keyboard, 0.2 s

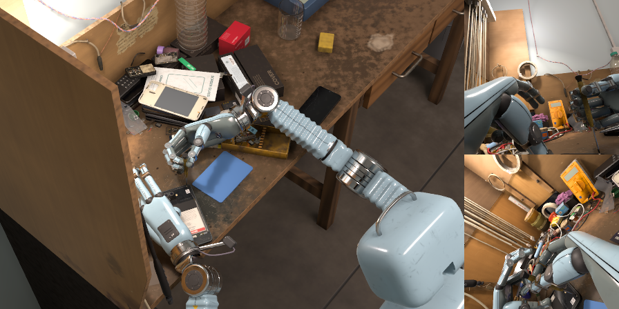R -103 1286 975, -13 0 -99, -96 26 12, 4, tips 17 76 127, 24 94 124, 7 100 128, -11 108 123, -28 111 106. L -161 1323 919, -10 60 80, 60 68 -43, 108, tips 15 -30 126, 25 -155 128, 6 -155 127, -9 -63 72, -21 -61 62. Camera 2145, 0 79 61, 100 0 0

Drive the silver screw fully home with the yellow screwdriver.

R> f2 x4
